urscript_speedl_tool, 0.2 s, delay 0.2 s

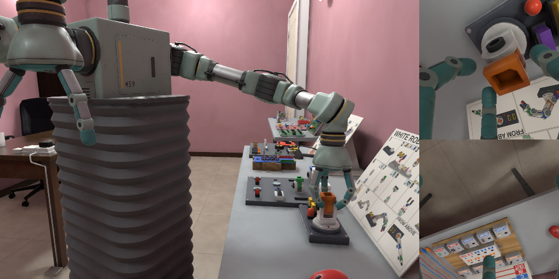R -233 64 427, 0 100 0, 90 0 44, 142, tips 0 -82 147, 71 41 147, -71 41 147. L 308 303 709, -2 100 -6, 17 7 98, 54, tips 0 56 146, 21 -12 146, -21 -12 147. Base. Camera 413, 0 18 98, 100 2 0

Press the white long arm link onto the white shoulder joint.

speedl(in_tool([0.000, 0.000, 0.000, 0.00, 0.00, 0.00]), a=5) # right
rq_move(0) # right
set_thumb([0.000, 0.000, 0.000]) # right
set_index([0.000, 0.000, 0.000]) # right
set_middle([0.000, 0.000, 0.000]) # right
speedl(in_tool([0.000, 0.001, -0.037, 0.00, 0.00, 0.00]), a=5) # left
rq_move(158) # left
set_thumb([0.000, 0.000, 0.000]) # left
set_index([0.000, 0.000, 0.000]) # left
set_middle([0.000, 0.000, 0.000]) # left
set_base([0.000, 0.000, 0.00])
